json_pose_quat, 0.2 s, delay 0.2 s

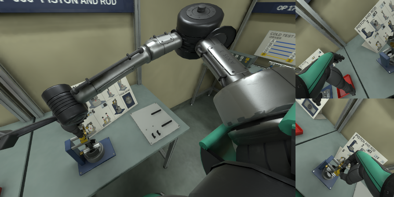R 400 38 238, 0 -1 -100, 97 23 0, 8, tips 15 31 124, 16 62 125, 7 45 63, -10 43 56, -22 42 50. L 401 270 313, 0 0 -100, -100 0 0, 96, tips 15 12 123, 21 -106 124, 4 -106 125, -13 -107 122, -28 -104 102. Base. Camera 89 -47 582, 63 -42 -65, -54 -84 2
{"right": {"position": [0.400, 0.038, 0.238], "rotation": [0.002, 0.621, 0.784, -0.003], "gripper": 0.008, "thumb": [0.015, 0.031, 0.124], "index": [0.016, 0.062, 0.125], "middle": [0.007, 0.045, 0.063], "ring": [-0.010, 0.043, 0.056], "little": [-0.022, 0.042, 0.050]}, "left": {"position": [0.401, 0.270, 0.313], "rotation": [0.000, 0.707, -0.707, 0.000], "gripper": 0.096, "thumb": [0.015, 0.012, 0.123], "index": [0.021, -0.106, 0.124], "middle": [0.004, -0.106, 0.125], "ring": [-0.013, -0.107, 0.122], "little": [-0.028, -0.104, 0.102]}, "base": [0.000, 0.000, 0.000]}

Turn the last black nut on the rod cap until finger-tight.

{"right": {"position": [0.399, 0.038, 0.237], "rotation": [-0.003, 0.284, 0.959, -0.007], "gripper": 0.010, "thumb": [0.015, 0.029, 0.124], "index": [0.015, 0.063, 0.125], "middle": [0.007, 0.044, 0.069], "ring": [-0.010, 0.040, 0.062], "little": [-0.021, 0.040, 0.056]}, "left": {"position": [0.401, 0.271, 0.312]}}
